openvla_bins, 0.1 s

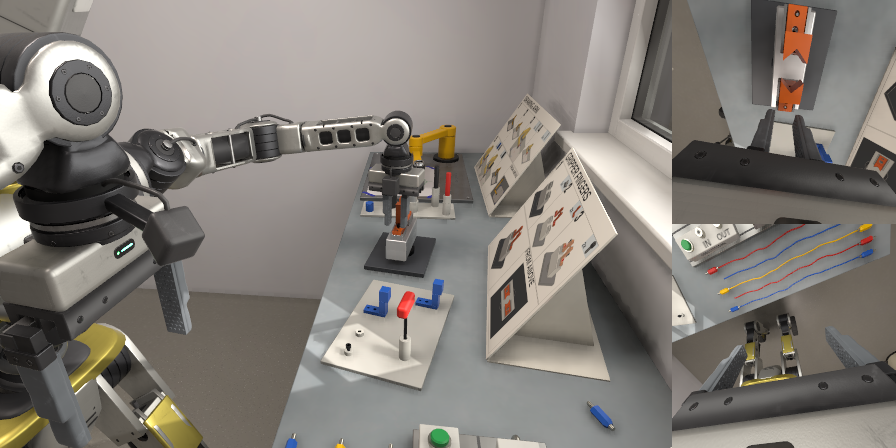R -158 110 362, 4 90 43, -30 42 -85, 110. L 134 -8 1047, 5 90 44, 90 15 -42, 26. Base. Camera 577, -4 -90 -43

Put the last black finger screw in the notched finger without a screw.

128 128 128 128 128 128 255 122 136 116 127 140 134 60 128 128 128
